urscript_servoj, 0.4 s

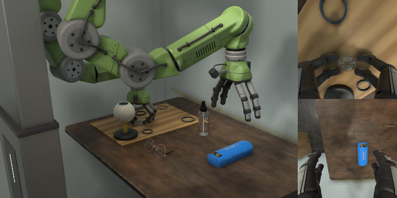R joints 17 -29 74 70 117 152 10, 420 -298 228, 0 0 -100, 0 100 0, 126, tips 18 -74 147, 18 74 147, -18 74 147, -18 -74 147. L joints 9 -18 30 75 147 105 -88, 401 248 11, 1 0 -100, 70 -72 0, 37, tips 18 28 130, 18 -25 129, -18 -25 129, -18 25 129. Torso joints 795. Base. Camera -396 -1189 679, 48 82 -33, 85 -52 -5
servoj([0.2887, -0.5149, 1.2831, 1.2242, 2.0404, 2.6449, 0.1807]) # right
rq_move(0) # right
set_thumb([0.018, -0.074, 0.147]) # right
set_index([0.018, 0.074, 0.147]) # right
set_middle([-0.018, 0.074, 0.147]) # right
set_ring([-0.018, -0.074, 0.147]) # right
servoj([0.1535, -0.3160, 0.5246, 1.3145, 2.5625, 1.8302, -1.5280]) # left
rq_move(180) # left
set_thumb([0.018, 0.028, 0.130]) # left
set_index([0.018, -0.025, 0.129]) # left
set_middle([-0.018, -0.025, 0.129]) # left
set_ring([-0.018, 0.025, 0.129]) # left
set_torso([0.795])
set_base([0.000, 0.000, 0.0000])

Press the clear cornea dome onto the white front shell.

servoj([0.2881, -0.5136, 1.2826, 1.2230, 2.0401, 2.6449, 0.1813]) # right
rq_move(234) # left
set_thumb([0.018, 0.018, 0.130]) # left
set_index([0.018, -0.015, 0.130]) # left
set_middle([-0.018, -0.017, 0.131]) # left
set_ring([-0.018, 0.017, 0.131]) # left
